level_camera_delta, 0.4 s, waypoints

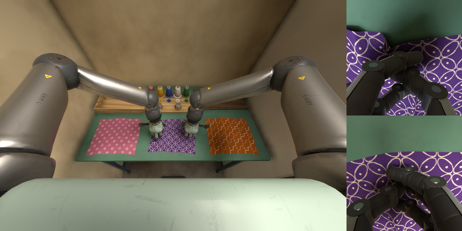R 102 679 315, -1 100 -1, -5 -1 -100, 0, tips 0 -6 143, 23 -12 140, 0 4 148, -23 -12 140. L -95 679 320, 1 100 -1, 4 1 100, 0, tips 0 -11 138, 23 13 140, 0 -21 146, -23 13 140. Base. Head 0 56. Camera 1498, 0 83 56, 100 0 0

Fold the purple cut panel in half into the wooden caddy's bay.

R500502498499500500500t500520488i500499499m500482492r500500500 L500504500t500493494i500500500m500514496r500500500
